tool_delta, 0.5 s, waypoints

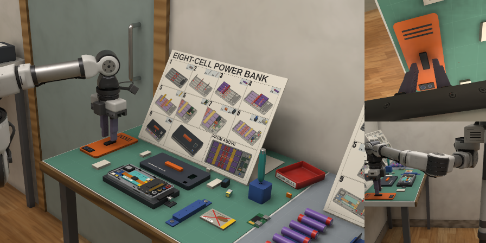R -202 578 1285, 0 100 0, 74 0 -67, 30. Base. Camera 1466, 1 38 92, 100 -3 0

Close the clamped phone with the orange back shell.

R500500517 B500500500
